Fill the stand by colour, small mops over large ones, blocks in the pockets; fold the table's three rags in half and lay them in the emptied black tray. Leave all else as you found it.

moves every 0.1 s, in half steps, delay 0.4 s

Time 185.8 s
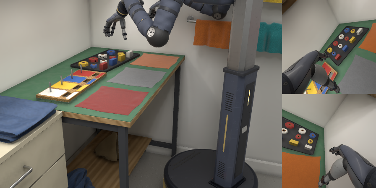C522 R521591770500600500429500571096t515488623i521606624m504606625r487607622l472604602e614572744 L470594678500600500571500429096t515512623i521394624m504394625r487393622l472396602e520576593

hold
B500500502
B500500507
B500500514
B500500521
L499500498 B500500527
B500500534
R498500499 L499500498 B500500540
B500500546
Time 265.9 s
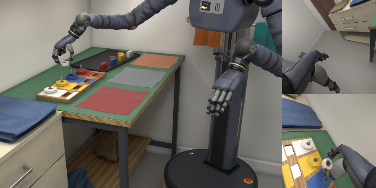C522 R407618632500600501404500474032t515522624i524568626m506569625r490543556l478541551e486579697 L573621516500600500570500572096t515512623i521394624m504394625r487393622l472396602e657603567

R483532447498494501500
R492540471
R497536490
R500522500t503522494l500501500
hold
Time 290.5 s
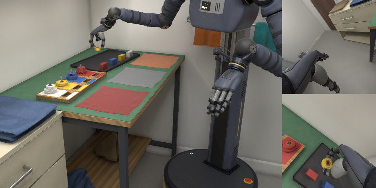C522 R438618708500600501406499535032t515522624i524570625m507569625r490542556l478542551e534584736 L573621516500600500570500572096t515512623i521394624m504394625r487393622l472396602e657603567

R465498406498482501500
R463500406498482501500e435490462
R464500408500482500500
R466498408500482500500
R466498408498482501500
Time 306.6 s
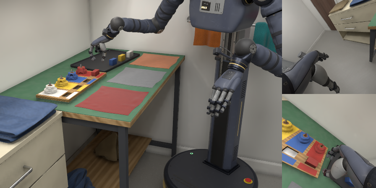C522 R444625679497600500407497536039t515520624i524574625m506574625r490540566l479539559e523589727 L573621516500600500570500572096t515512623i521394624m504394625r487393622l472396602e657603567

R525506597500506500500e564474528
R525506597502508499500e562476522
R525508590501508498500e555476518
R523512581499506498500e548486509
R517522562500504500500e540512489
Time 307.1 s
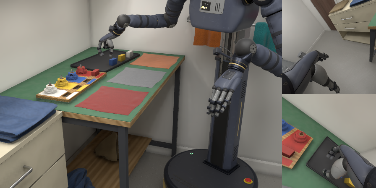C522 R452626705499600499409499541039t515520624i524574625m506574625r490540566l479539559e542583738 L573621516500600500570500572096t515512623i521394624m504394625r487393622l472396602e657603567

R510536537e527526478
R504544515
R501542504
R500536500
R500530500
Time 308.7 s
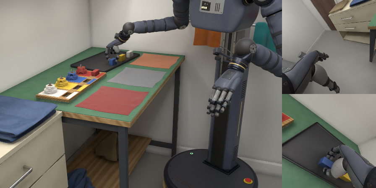C522 R458641728500600500411500546030t515524624i524569625m506569625r490540566l479539559e558585737 L573621516500600500570500572096t515512623i521394624m504394625r487393622l472396602e657603567

Rt500504499i500498499m500498499
Rt501513497i499495498m500496498r500500498l500500498
Rt502521493i498492497m499492496r500500497l501500497
Rt502521493i498490497m499491496r500500497
Rt502521493i499488496m499489495r500500497l501501497
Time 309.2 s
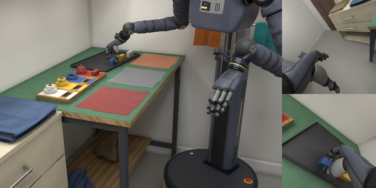C522 R458641728500600500411500546021t515527625i524563626m506563626r490540566l479539559e558585737 L573621516500600500570500572096t515512623i521394624m504394625r487393622l472396602e657603567

Rr500500497
Rr500500497l500500498
Rm500489496r500500497l500500498
hold
R500498500r500501497l500501498
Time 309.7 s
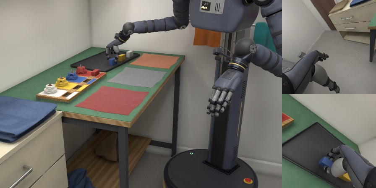C522 R458641728500600500411500546018t515529624i524563625m506563625r490540562l479540556e558585737 L573621516500600500570500572096t515512623i521394624m504394625r487393622l472396602e657603567

R500484500
R500466500
R499444498r499501499l500501499
R498430492
R490438465e472488512
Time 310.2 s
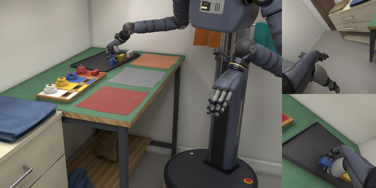C522 R458641728500600500411500546018t515529624i525563625m507563625r490540558l479540553e558585737 L573621516500600500570500572096t515512623i521394624m504394625r487393622l472396602e657603567

R482456435499498498500r500502499e455502502
R473478412500496500500e441516490
R469492405500494500500
R470500402500494500500
R472500402500494500500
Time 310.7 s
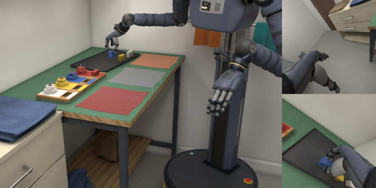C522 R457627724499600500411499546018t515529624i525563625m507563625r490542556l478542551e556581740 L573621517500600500570500572096t515512623i521394624m504394625r487393622l472396602e657603567

R472500402
R470498402500496500500e427518462
R470498402500494500500e428514458
R472500402498494501500e432516451
R472500402498496501500
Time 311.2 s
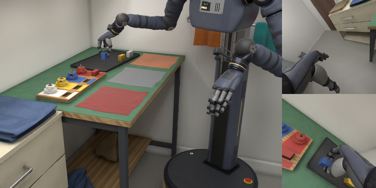C522 R449624699499600500409499542018t515529624i525563625m507563625r490543556l478542551e539587734 L573621516500600500570500572096t515512623i521394624m504394625r487393622l472396602e657603567

R472498402501496502500
R472500402501494502500
R473502404498494501500
R471506406498494501500
R474512414
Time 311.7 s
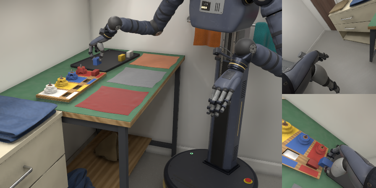C522 R441624672499600500408499538018t515529624i525563625m507563625r490543556l478542551e519592721 L573621516500600500570500572096t515512623i521394624m504394625r487393622l472396602e657603567

R484532442
R495550474e501508483
R501546496498498501500e508506500
R501530502e509504504
R501514502
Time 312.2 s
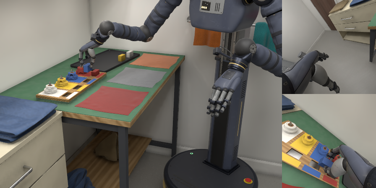C522 R433627645498600500406498534018t515529624i525563625m507563625r490543556l478542551e506597699 L573621516500600500570500572096t515512623i521394624m504394625r487393622l472396602e657603567

hold
hold
hold
Rt503521493m499489495
hold
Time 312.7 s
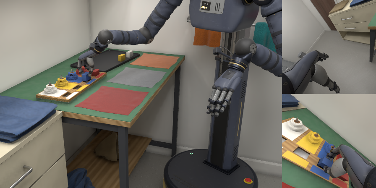C522 R432635644498600500406499533018t515529624i525563625m507563625r490543556l478542551e507598699 L573621517500600500570500572096t515512623i521394624m504394625r487393622l472396602e657603567

R500500500502500499500
R502504499504502501500
R502506499504502501500
R500508500
R500510500502500499500
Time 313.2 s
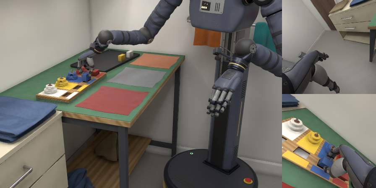C522 R433636644498600500406499533018t516529624i525563625m507563625r490543556l478542551e507598699 L573621516500600500570500572096t515512623i521394624m504394625r487393622l472396602e657603567

R500510500
R500510500
R500510500
R500508500
R500504500
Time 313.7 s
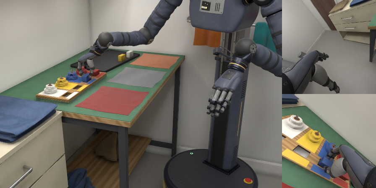C522 R433638644498600503406498534018t516529624i525562625m507563625r490543556l478542551e507598698 L573621516500600500570500572096t515512623i521394624m504394625r487393622l472396602e657603567

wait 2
Rt501511497i499494498m500495498
Rt500499500i500499500m500499500
Rt500499500i500502500m500501500
Rt500498500i500503500m500503500
Rt500497500i500504500m500504500
Rt500492500i500508500m500509500r500499502l500499501
Rt500493500i500508500m500508500r500496504l500500503
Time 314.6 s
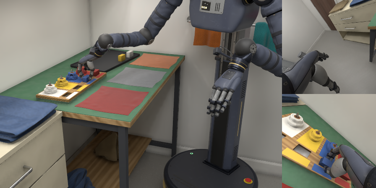C522 R433640644498600503406497534020t516528624i525563625m507563625r490543556l478542551e508599697 L573621516500600500570500572096t515512623i521394624m504394625r487393622l472396602e657603567

Ri499506500r500499505l500499503
Rr500499503l501497504
Rm499501500r500501504l501498504
Rl501499503
Rr500501503
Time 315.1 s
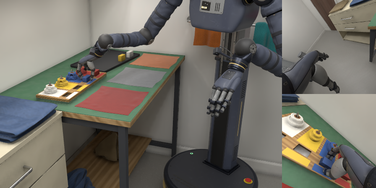C522 R433640644498600503406498534036t516521624i525572625m507572625r490542558l478541552e508599697 L573621516500600500570500572096t515512623i521394624m504394625r487393622l472396602e657603567

Rr500500502l500500502
hold
Rr500499501
R500492500r500499501
R500476500
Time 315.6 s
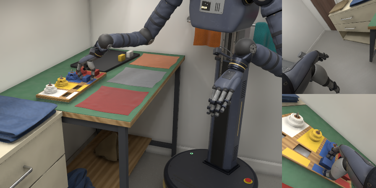C522 R433640644498600503406497534040t515519624i524574625m506574625r490542564l479539558e508599697 L573621516500600500570500572096t515512623i521394624m504394625r487393622l472396602e657603567

R501456504
R503438510
R510442528
R521462559500502500500
R530484583499504498500e530484577
R531496595499504498500
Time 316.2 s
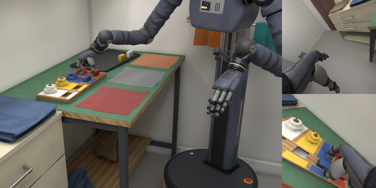C522 R433631645498600503406497534040t515519624i524574625m506574625r490540566l478539559e506597698 L573621516500600500570500572096t515512623i521394624m504394625r487393622l472396602e657603567

R532502597500504500500
R533504595500504500500
R533502595499504498500
R533502597499504498500
R533504597500504500500e571474559
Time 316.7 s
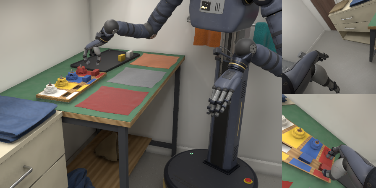C522 R440626666498600502407498537040t516519624i524574625m506574625r490540566l478539559e515593717 L573621517500600500570500572096t515512623i521394624m504394625r487393622l472396602e657603567

R533504597500504500500e573472552
R532504597500504500500e575472543
R531504595500504500500e575472537
R533504595
R533504597500504500500
